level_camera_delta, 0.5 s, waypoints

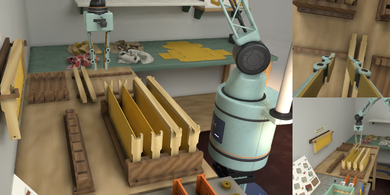R -201 453 1314, 2 100 -2, -95 1 -31, 35. Base. Camera 621, 2 42 91, 100 -4 0

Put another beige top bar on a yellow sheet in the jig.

R415571620502500502500 B500500500
